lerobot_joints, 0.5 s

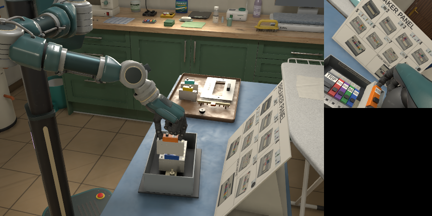R joints 85 139 -104 121 -113 38 -151, 191 -569 162, 0 0 -100, 81 -59 0, 25, tips 15 18 124, 15 73 126, 6 45 63, -10 43 56, -22 42 50. Torso joints 798. Base. Camera -201 -1265 695, 41 78 -48, 88 -47 -1
{"j1.pos": 84.7, "j2.pos": 139.3, "j3.pos": -104.3, "j4.pos": 120.8, "j5.pos": -113.4, "j6.pos": 38.4, "j7.pos": -151.4, "grip.pos": 26, "thumb_x.pos": 15.1, "thumb_y.pos": 18.5, "thumb_z.pos": 124.4, "index_x.pos": 15.2, "index_y.pos": 72.8, "index_z.pos": 125.6, "middle_x.pos": 6.1, "middle_y.pos": 44.8, "middle_z.pos": 62.9, "ring_x.pos": -9.7, "ring_y.pos": 42.9, "ring_z.pos": 56.1, "little_x.pos": -22.0, "little_y.pos": 42.0, "little_z.pos": 50.4, "t1.pos": 798.5, "forward.pos": 0.0, "left.pos": 0.0, "turn_left.pos": 0.0}

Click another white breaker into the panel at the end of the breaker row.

{"j1.pos": 82.5, "j2.pos": 136.8, "j3.pos": -109.6, "j4.pos": 119.9, "j5.pos": -121.1, "j6.pos": 32.5, "j7.pos": -142.6, "grip.pos": 11, "thumb_x.pos": 16.7, "thumb_y.pos": 35.7, "thumb_z.pos": 121.3, "index_x.pos": 16.6, "index_y.pos": 55.9, "index_z.pos": 121.1, "middle_x.pos": 6.1, "middle_y.pos": 44.3, "middle_z.pos": 63.5, "ring_x.pos": -9.8, "ring_y.pos": 43.1, "ring_z.pos": 56.1, "little_x.pos": -21.7, "little_y.pos": 42.0, "little_z.pos": 50.3, "t1.pos": 797.2, "forward.pos": 0.1, "left.pos": 0.0, "turn_left.pos": 0.0}
